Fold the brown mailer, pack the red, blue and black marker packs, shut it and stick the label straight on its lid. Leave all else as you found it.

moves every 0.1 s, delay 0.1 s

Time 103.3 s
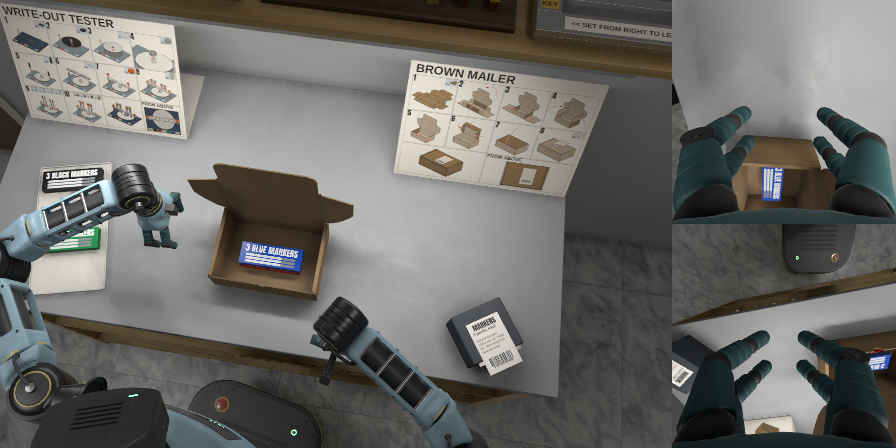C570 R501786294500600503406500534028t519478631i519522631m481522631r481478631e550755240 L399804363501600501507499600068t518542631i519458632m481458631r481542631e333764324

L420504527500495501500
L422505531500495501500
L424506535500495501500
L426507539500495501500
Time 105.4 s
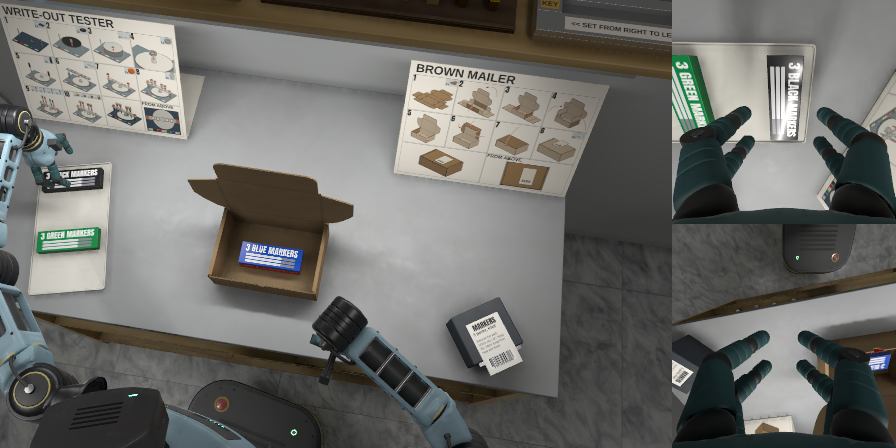C570 R501786294501600503406500534028t519478631i519522631m481522631r481478631e550755240 L335811401500600501492499600068t518542631i519458632m481458631r481542631e333762324

hold
hold
L501518498
L501537498499500500500t500495500i500504499m500504499r500494500
L501548498
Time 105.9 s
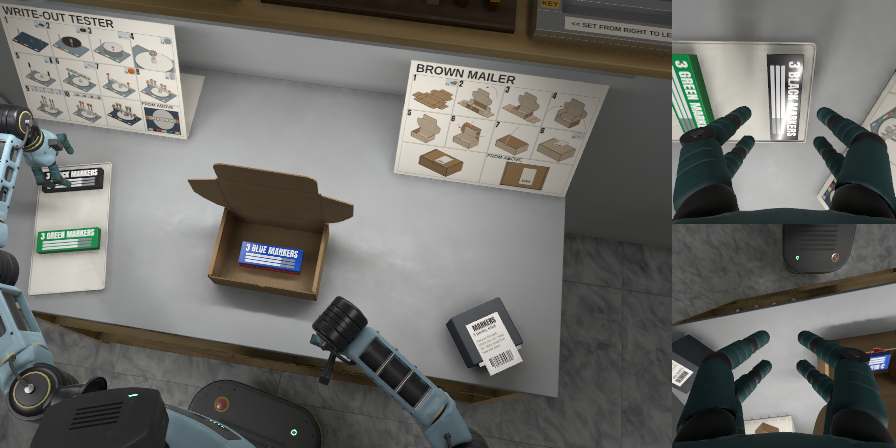C570 R501786294501600503406500534028t519478631i519522631m481522631r481478631e550755240 L335813401500600500492500600068t518542631i519458631m481458631r481542631e333764324

L501546499t500495500i500504500m500505500
L500534499t500495500i500505500m500505500r500495500
L500522498t500495500i500505500m500505500r500495500
L500511498t500495500i500505500m500505500r500495500
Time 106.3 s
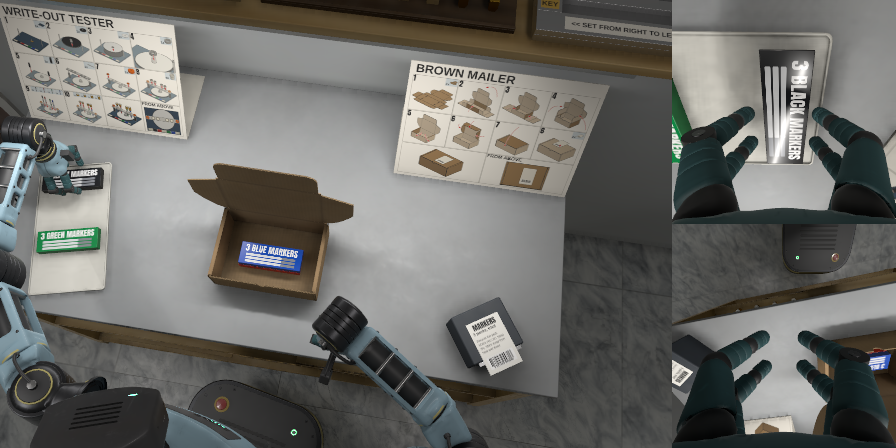C570 R501786294501600503406500534028t519478631i519522631m481522631r481478631e550755240 L335827401500600499492501600056t518535631i519463631m481463631r481536631e334768324

Lt500495500i500505500m500505500r500495500
Lt500495500i500505500m500505500r500495500
Lt500499500i500501500m500501500r500499500
Lt500496499i500506499m500506499r500494499
Lt500492498i500512498m500512498r500488498
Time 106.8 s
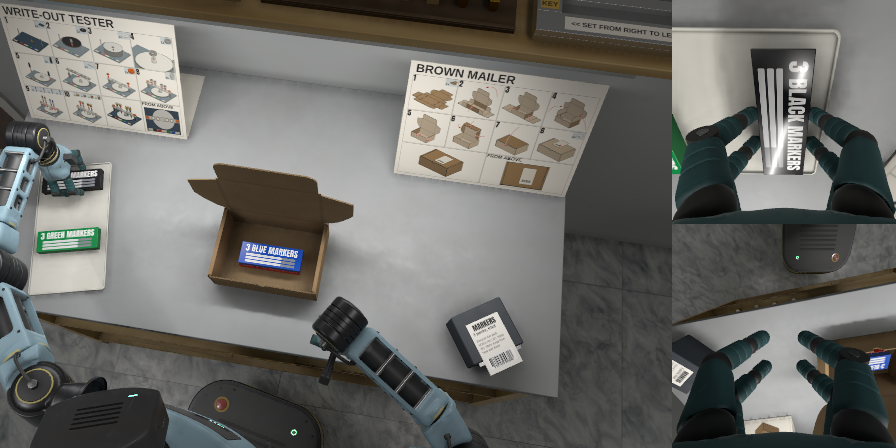C570 R501786294501600503406500534028t519478631i519522631m481522631r481478631e550755240 L335829400500600499492501600046t518530631i519468631m481468631r481531631e334769324

Lt500490498i500516497m500516497r500484497
hold
L501497499r500486497
L501492499
L501482499
L500474499
L500477498
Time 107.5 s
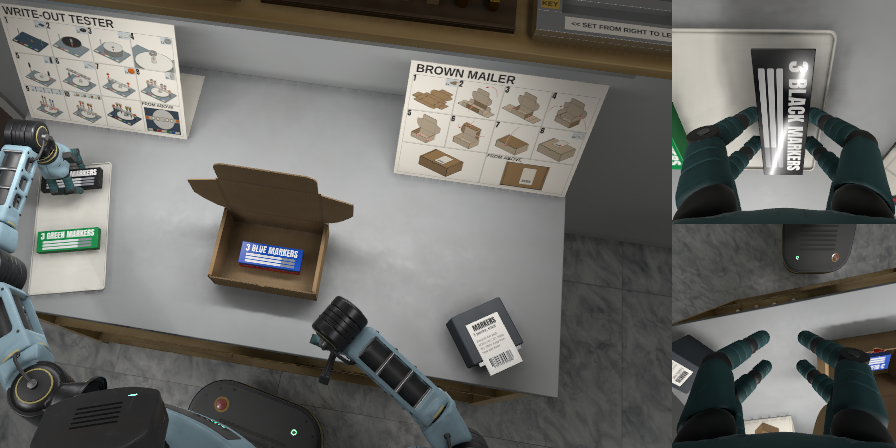C570 R501786294501600503406500534028t519478631i519522631m481522631r481478631e550755240 L335826401500600500492500600046t518530631i519468631m481468631r481531631e334767324

L500484498
hold
hold
hold
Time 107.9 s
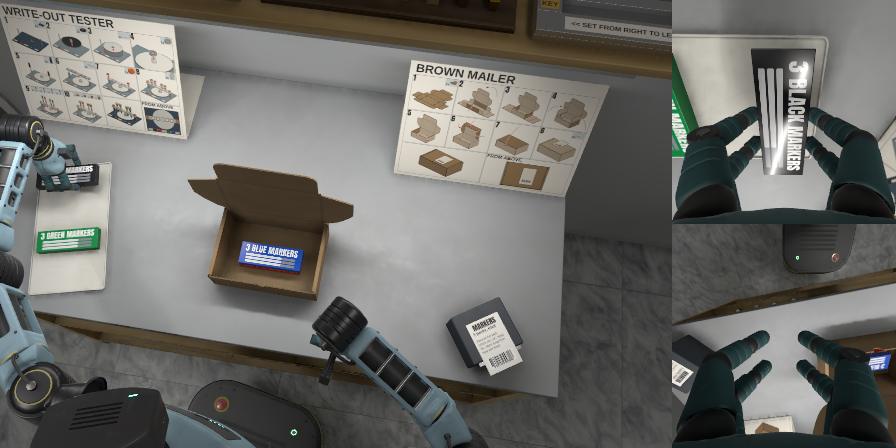C570 R501786294501600503406500534028t519478631i519522631m481522631r481478631e550755240 L335822400500600499492501600046t518530631i519468631m481468631r481531631e333766324

hold
L513480488500502500500
L526463476500504500500
L542457464500506500500
L552463457500507500500
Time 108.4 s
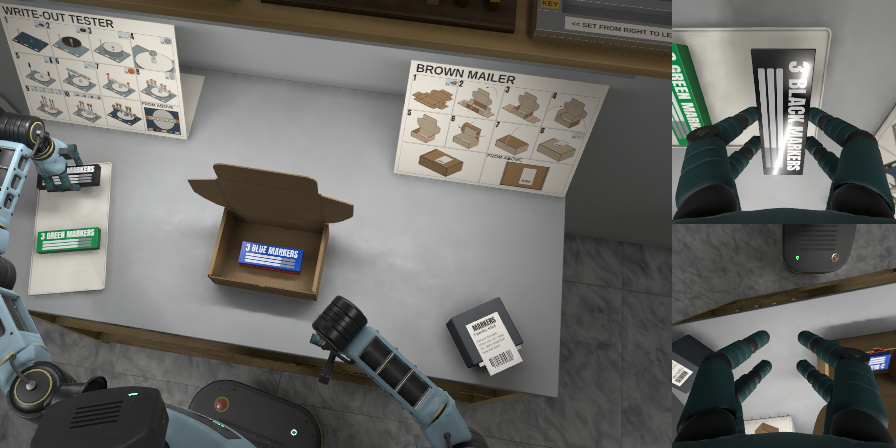C570 R501786294501600502406500534028t519478631i519522631m481522631r481478631e550755240 L341814396500600500495500600046t518530631i519468631m481468631r481531631e328764320

L563473454500508500500
L570480452499508500500
L577485452499507500500
L581488452499507499500
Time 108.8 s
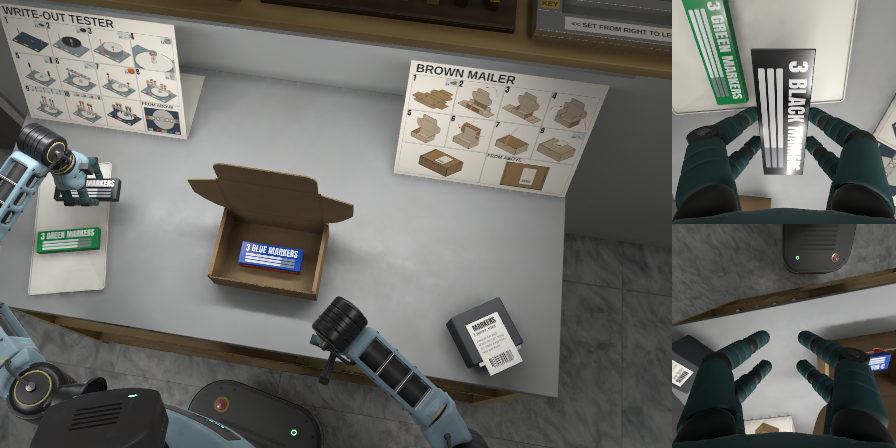C570 R501786294501600502406500534028t519478631i519522631m481522631r481478631e550755240 L361807382499600501504499600046t518530631i519468631m481468631r481531631e324763316

L584491455499507499500e515500514
L585493458499507499500e525500522
L585496462499506499500e533500527
L584497466499505499500
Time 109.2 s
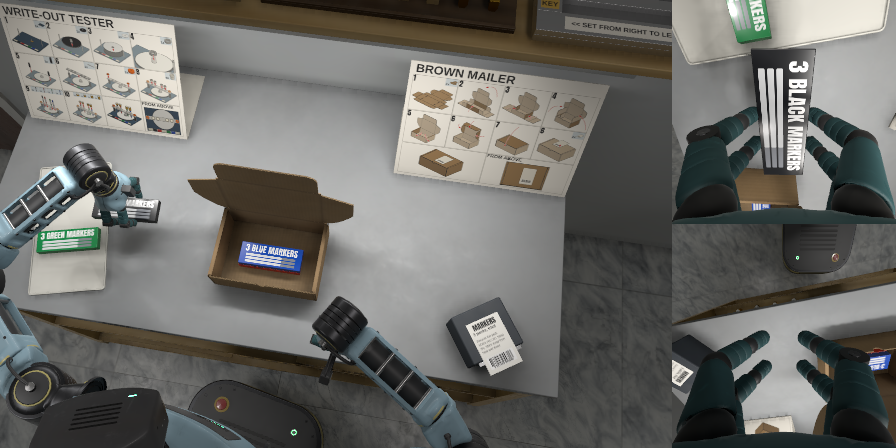C570 R501786294501600503406500534028t519478631i519522631m481522631r481478631e550754240 L387805369499600501511499599046t518530631i519468631m481468631r481531631e329763321

L584498468499504499500
L585498469499503499500
L586498471499503499500
L586498472
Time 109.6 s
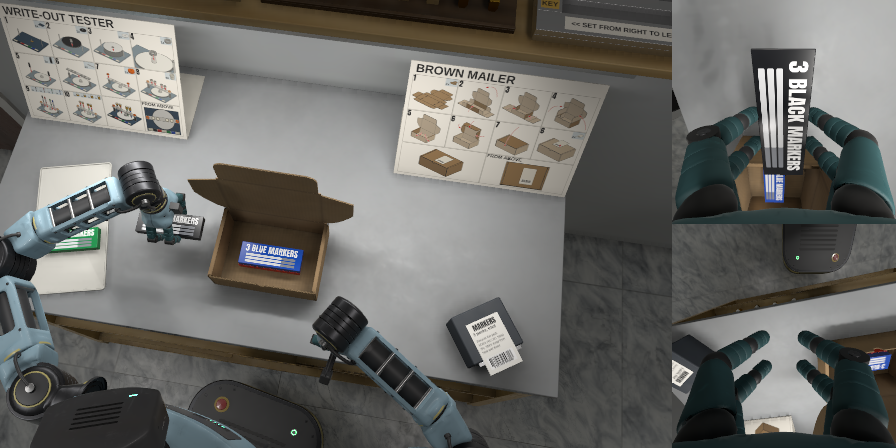C570 R501786294501600503406500534028t519478631i519522631m481522631r481478631e550755240 L413804360499600500514500599046t518530631i519468631m481468631r481531631e345764330

L585499474500503500500
L586500475
L589505478
L589513481500501499500
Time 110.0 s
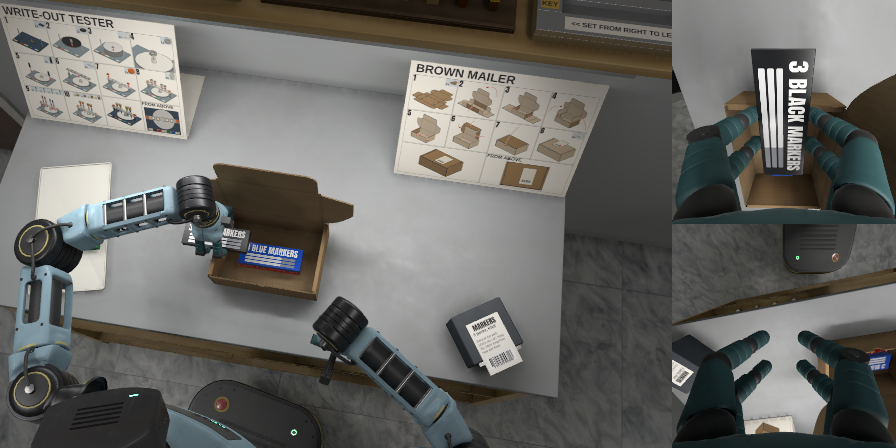C570 R501786294501600503406500534028t519478631i519522631m481522631r481478631e550755240 L440804353499600499517501599046t518530631i519468631m481468631r481531631e368764336

L571527485
L548539490
L524540494
L509533498t500493499i500511498m500511498r500489498
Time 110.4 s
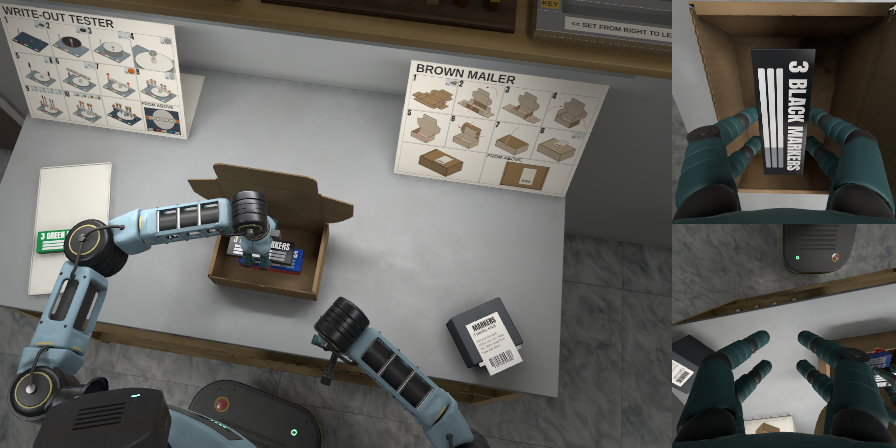C570 R502786294501600503406500534028t519478631i519522631m481522631r481478631e550755240 L459814349499600499517501598046t518530631i519468631m481468631r481531631e384767335

L502521499t500498500i500504500m500504500r500496500
Lt500501500i500499500m500499500r500501500
L500504499t500503500i500497500m500497500r500503500
Lt500505500i500495500m500495500r500505500
